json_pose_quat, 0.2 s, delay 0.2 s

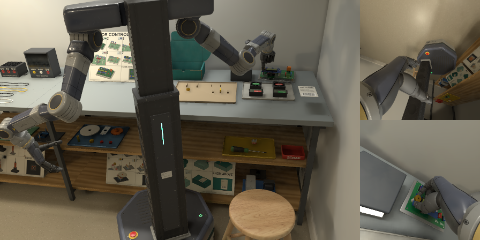R 296 -728 864, 2 0 -100, 80 -60 2, 8, tips 15 31 125, 16 63 126, 7 44 69, -10 42 62, -22 41 56. L 25 425 748, 26 -89 -38, 48 -23 85, 96, tips 15 12 123, 21 -106 124, 4 -106 125, -13 -107 122, -28 -104 102. Base. Camera -1228 220 1545, 83 -24 -50, -30 -95 -6
{"right": {"position": [0.296, -0.728, 0.864], "rotation": [0.005, 0.893, 0.450, 0.008], "gripper": 0.008, "thumb": [0.015, 0.031, 0.125], "index": [0.016, 0.063, 0.126], "middle": [0.007, 0.044, 0.069], "ring": [-0.010, 0.042, 0.062], "little": [-0.022, 0.041, 0.056]}, "left": {"position": [0.025, 0.425, 0.748], "rotation": [0.555, 0.783, 0.281, -0.033], "gripper": 0.096, "thumb": [0.015, 0.012, 0.123], "index": [0.021, -0.106, 0.124], "middle": [0.004, -0.106, 0.125], "ring": [-0.013, -0.107, 0.122], "little": [-0.028, -0.104, 0.102]}, "base": [0.000, 0.000, 0.000]}

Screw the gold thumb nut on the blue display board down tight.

{"right": {"gripper": 0.011, "thumb": [0.006, 0.030, 0.124], "index": [0.024, 0.065, 0.126], "ring": [-0.010, 0.042, 0.061]}, "base": [0.000, 0.000, 0.001]}
